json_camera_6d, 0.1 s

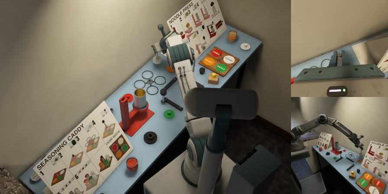R 62 -264 2061, -32 8 94, 84 -44 32, 13. Base. Camera 1586, -3 -62 -78
{"arm": {"position": [0.062, -0.264, 2.061], "rotation": [-0.439, -0.895, -0.078, 0.839, -0.440, 0.321], "gripper": 0.013}, "base": [0.000, 0.000, 0.000]}

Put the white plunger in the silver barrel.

{"arm": {"position": [0.050, -0.252, 2.014], "rotation": [-0.511, -0.856, -0.082, 0.782, -0.502, 0.368], "gripper": 0.006}, "base": [0.000, 0.000, 0.000]}
